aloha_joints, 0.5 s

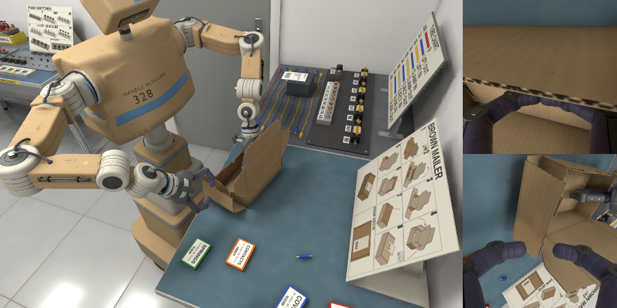R joints 93 53 -98 100 -38 13 48, 481 -181 968, 29 66 -69, -19 75 64, 27, tips 0 -22 130, 0 21 131. L joints 89 10 -106 78 -49 -7 65, 490 27 856, 27 -34 -90, 10 94 -32, 0, tips 0 8 128, 0 -6 130. Torso joints 493. Base. Camera 895 -563 1643, -47 55 -69, 81 59 -8
[1.556, 0.168, -1.843, 1.367, -0.859, -0.119, 1.131, 0.00, 0.000, 0.008, 0.128, 0.000, -0.006, 0.130, 1.616, 0.931, -1.715, 1.753, -0.664, 0.235, 0.834, 0.21, 0.000, -0.022, 0.130, 0.000, 0.021, 0.131, 0.493, 0.000, 0.000, 0.000]

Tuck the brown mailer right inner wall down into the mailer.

[1.542, 0.171, -1.847, 1.360, -0.843, -0.119, 1.121, 0.00, 0.000, 0.009, 0.129, 0.000, -0.003, 0.129, 1.559, 0.937, -1.721, 1.707, -0.611, 0.267, 0.772, 0.21, 0.000, -0.023, 0.131, 0.000, 0.021, 0.131, 0.493, 0.000, 0.000, 0.000]
